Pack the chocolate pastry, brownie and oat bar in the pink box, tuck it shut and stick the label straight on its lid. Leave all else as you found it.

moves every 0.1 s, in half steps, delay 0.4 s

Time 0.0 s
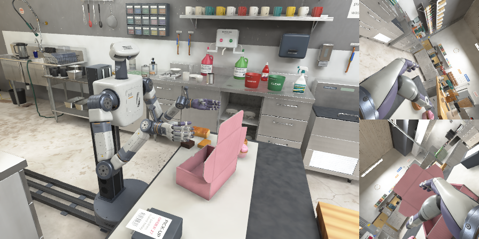C523 R517603471599489505504486401096t515488623i521606624m504606625r487607622l472604602e414674486 L557611578557486419418490444096t515512623i521394624m504394625r487393622l472396602e469673648

hold
B500500495
B500500481
B500500463
B500500448
B500500439
B500500437
B500500441
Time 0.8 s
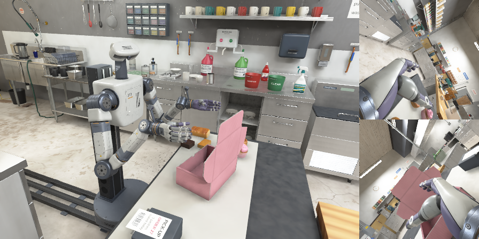C523 R513603467599489501500486401096t515488623i521606624m504606625r487607622l472604602e412674486 L557612573554486417416490447096t515512623i521394624m504394625r487393622l472396602e470673647

B500500451
B500500466
B500500484
hold
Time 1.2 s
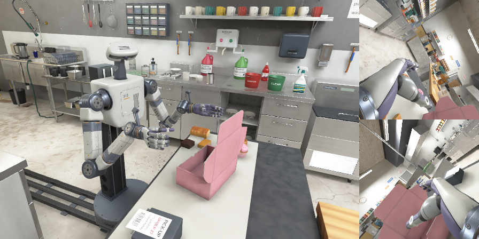C523 R491603449598489484482486403096t515488623i521606624m504606625r487607622l472604602e396674486 L554611545538486409408490463096t515512623i521394624m504394625r487393622l472396602e482673634

hold
hold
hold
R499502497499494506500 L496500488506504499500t500497501i500503501m500504500r500504500l500502501
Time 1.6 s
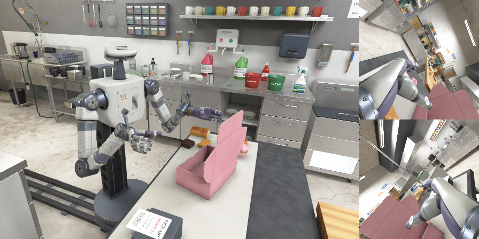C523 R480603442596489475474486405096t515488623i521606624m504606625r487607622l472604602e386674488 L551611533530486406405490471096t515512623i521394624m504394625r487393622l472396602e488673625

R500504496495488511500 L493502477514508497500t500489501i500512501m500512500r500512500l500509505
R500506493493482519500 L488502462523514493500t500488501m500512500r500512500
R501508491491478525500 L484502450530520490500t500488500i500511500m500512500r500512500l501507503
R502508489491474530500 L483502444532522490500t500489500i500511500m500512500r500512500l501511503e575454505
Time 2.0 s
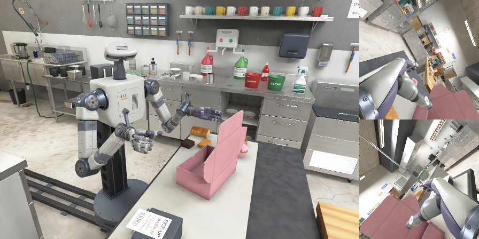C523 R481603442597490477475485404096t515488623i521606624m504606625r487607622l472604602e386674486 L550612533529487405405491472096t515512623i521395624m504395625r487394622l472396603e488672626

R503508488490472531500 L484502443534522491500t500488500i500512500m500512500r500512500l500512502e578450497
R502508489489474529500 L484502443533522492500t500487500i500511500m500512500r500512500l499512500e572450486
R504508490489474529500 L482502442534522491500t500489500i500510500m500511500r500510500e567448476
R505510492491472530500 L482502442532522490500t500496500i500502500m500501500r500505500l500503499e561450470
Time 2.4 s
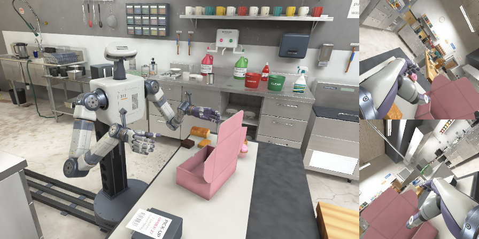C523 R481605441599503489490478403096t515488623i521606624m504606625r487607622l472604602e377668477 L548612525519501402402499481074t515498624i521409626m504409625r488408622l473407608e496668627

R504508490490472531500 L482502442532522490500t501484498i500509499m500504499r500504500l500502500e557450462
R504508490490472531500 L483502440534522491500t500498500i500503500m500502500r500502500e552450455
R504508490489474529500 L481502441534522491500t501485497i500511498m500508499e546450449
R506508490489474529500 L482502439534522491500t499505500i500498500m500501500e542452444
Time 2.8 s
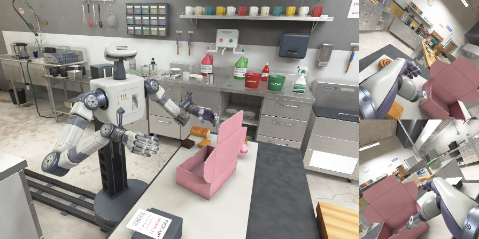C523 R482607440597523507513471405096t515488623i521606624m504606625r487607622l472604602e364652461 L544614513505524403400508497045t515483625i521423626m504424625r488423622l472422609e511658624

R506510490491472530500 L482502439532522490500e538452439
R506508490491472530500 L482502439532522490500i500495501
R505508492491474530500 L482502439534522491500t500504501
R507508493489474529500 L482502439533522492500
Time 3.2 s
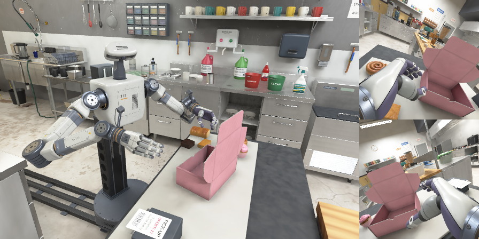C523 R482610439587544522537469412096t515488623i521606624m504606625r487607622l472604602e355631450 L540615501493546412402513515029t516473623i521431625m504428625r488425622l472423609e522648615

R507510493489472529500 L480502438531520491500
R509510494491472530500 L480504438532520490500
R509510494491472530500 L480502438532522490500
R509510494489474529500 L480504438532522490500
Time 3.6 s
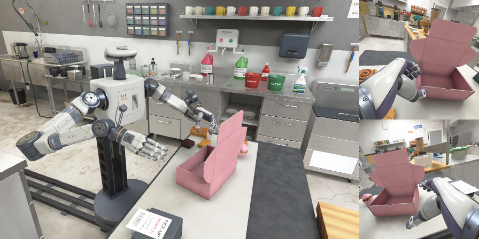C523 R483612437571562533559474423096t515488623i521606624m504606625r487607622l472604602e355618444 L536617489484566427407514533040t515481624i521426625m504426625r488425622l472423609e528638602

R508510495488472530500 L480504438532522490500
R508510495489472529500 L480504438532520490500
R508510495490474527500 L481504441531520491500
R508510495491480522500 L484504450526516493500
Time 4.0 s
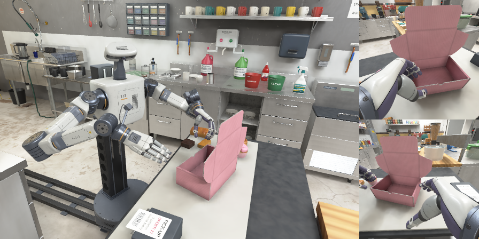C523 R484615436549577540577483438096t515488623i521606624m504606625r487607622l472604602e364616441 L531618477479582447414510550041t515481624i521426625m504426625r488425622l472423609e530628586

R507506497494486517500 L487502464518512495500
R503504499496492510500 L493500481509506496500
hold
hold
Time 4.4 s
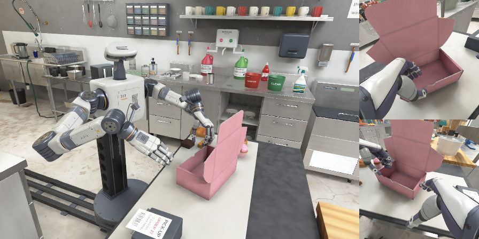C523 R484618435525588541589496455096t515488623i521606624m504606625r487607622l472604602e376615439 L527619465479593470423502564041t515481624i521426625m504426625r488425622l472423609e528617570

hold
hold
L497518498t500494500i500505500m500504500r500505500l500506500
L492534495e500514504
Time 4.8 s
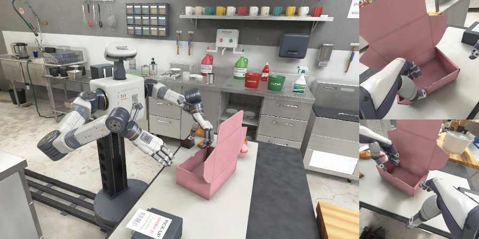C523 R485618435518590540592500460096t515488623i521606624m504606625r487607622l472604602e381613438 L526620462479595477425500567041t515481624i521426625m504426625r488425622l472423609e525612563

L488550493i500505500m500504500r500505500l500506500
L488554490t500495500i500505500m500504500r500505500l500505500
L488556490t500496500i500505500m500504500r500505500l500505500
L489548491t500496500i500505500m500504500r500505500l500505500
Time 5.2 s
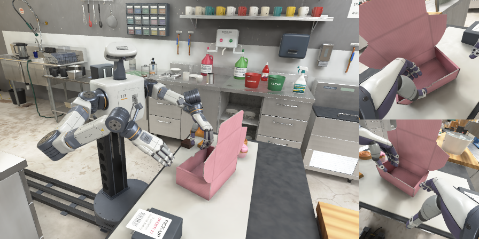C523 R485618435518590540591500460096t515488623i521606624m504606625r487607622l472604602e381613438 L526622461480595477425500567036t515478624i521428625m504428625r488428622l472426609e525613563

L491540492t500495500i500505500m500504501r500505500l500505500
L493532493i500505500m500504501r500505500l500505500
L496520495t500495500i500506500m500505500r500505500l500505500
Lt500495500i500506500m500506500r500505500l501505500
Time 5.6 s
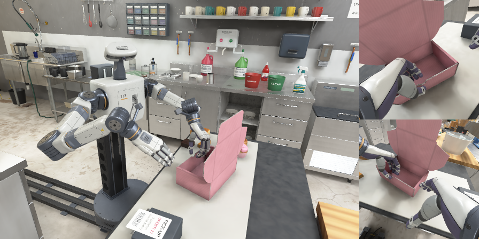C523 R485618435518590540591500460096t515488623i521606624m504606625r487607622l472604602e381613438 L523632459480595477425500567024t515473625i521435625m504433625r488434622l472433609e524618564

Lt500495500i500506500m500506500r500505500l501505500
Lt500495500i500506500m500505500r500505500l500505500
Lt500495500i500506500m500506500r500505500l500505500
L499500502t500499500m500506500r500505500l500504500
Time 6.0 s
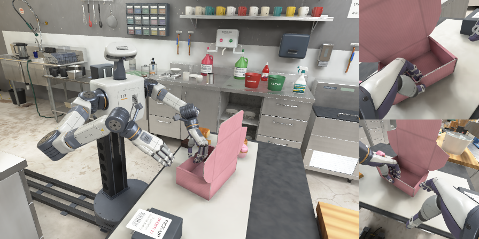C523 R485618435518590540591500460096t515488623i521606624m504606625r487607622l472604602e381613438 L522638458480595477425500567013t515467625i521441626m504438626r488440622l472439609e522622564

L491500514500496500500t500498499m500501499r500506500l500504500
L484500530500490500500t500493498i499505498m500500499r500505500l500504500
L473500547500486500500t501487496i499508497m500501499
L467500557500484500500t501484494i499508496m500502498r501504498
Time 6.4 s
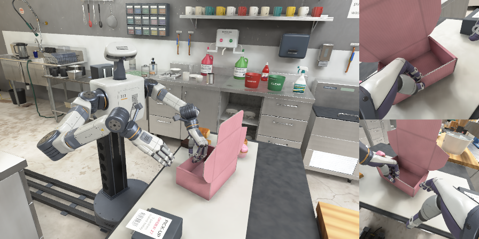C523 R485618435518590540591500460096t515488623i521606624m504606625r487607622l472604602e381613438 L522638458480595477425500567002t515463625i521447626m504445626r488446622l472446609e522622564

L470500555500484500500i500507497m500502499r501506497e511512528
L476500542502488501500t501484494i500508497m500502499
L488500523502492501500r501505498
Li499509497
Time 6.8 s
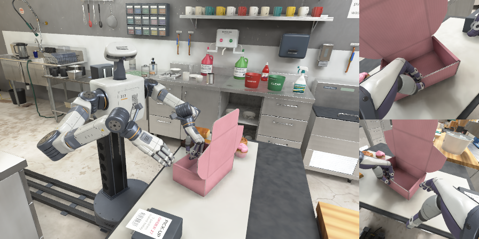C523 R485618435518590540591500460096t515488623i521606624m504606625r487607622l472604602e381613438 L518638465481595475421500561000t515462625i521449626m504447625r487449623l472449610e524624567

hold
hold
R496500502500504500500t500511501i500489501m500488500r500488500l500491504 Lt501492498i499504499m500501500r500502499
R492502505500506500500 L500498500t500499500i501500500m500499500r499500500
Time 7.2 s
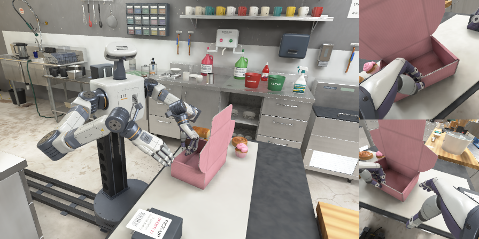C523 R485618435518590540591500460096t515488623i521606624m504606625r487607622l472604602e381613438 L514638472483595474416500555000t515462624i522449626m504448624r487449623l472449609e525626571

R491502506500506500500t500514501i500487500m500488500r500489500l500493503 Lt500502500i500497500m500498500r500498500l500498500
R491502506500506500500t500512500i500489500m500488500r500489500l501493503 L500494500t500504500i501493501m500495500r500495500l500495500
R495500504t500502500i500499500m500499500r500494500l501493503 L500478500t500510499i500487500m500489500r501485499l500488500
Rt500511500i500494500m500496500r500493500l500492502 L500454500500502500500t500521499i500479499m500481500r500477500l500477500
Rt500504500m500495500r500496500 L502426508499506497500t500529500i499475499m500470501r500469499l500474502
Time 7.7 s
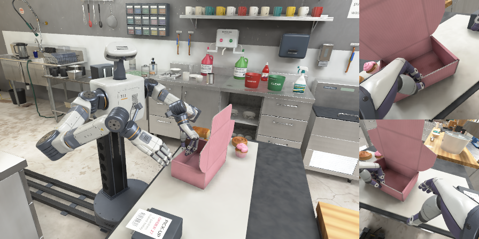C523 R484618435519590540591500457085t515497624i521596626m504597625r488597622l472597606e380613438 L514638472483595474416500555000t515463625i521448626m504448624r487449623l472450609e525626571

Ri500496500m500495500r500496500l500497500 L503414521500510496500t500535500i499464499m500465501r501465499l500467497
Rt500501500i500499500m500499500 L507438545502520489500t500527499i499468498m500473501r501469499l498471492
Rt501516498i500491499m500497499 L512472564502528485500t500517498i500479498m500480500l500480492e532486558
Rt500499500i500499500m500499500 L517496574504534482500t500507498
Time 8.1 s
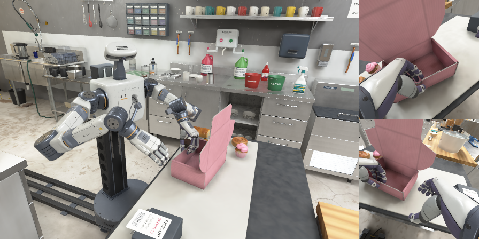C523 R483619436520590539589500455069t515506625i521589626m504590625r488588622l473589609e378613438 L514633472483595474417500555023t515473624i522435626m504436624r487435622l472437610e525624570

Rt500497500i500501500m500498500 L516500576504534482500l501495497
L514502575504536482500r500499500
L513500574504536482500
L513500574503534483500
